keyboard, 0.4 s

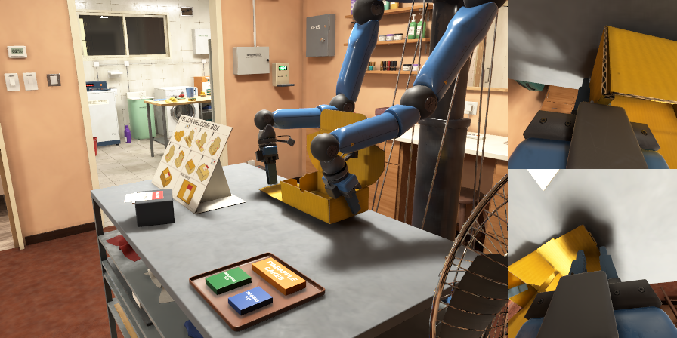R 56 430 1402, 10 95 -28, -16 30 94, 28. L 276 424 1101, 43 87 26, -53 0 85, 13. Base. Camera 1316, -1 26 96, 100 3 0

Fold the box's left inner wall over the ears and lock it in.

R> a9 f21 w29 k3 q18 j5 x28 L> r2 x9
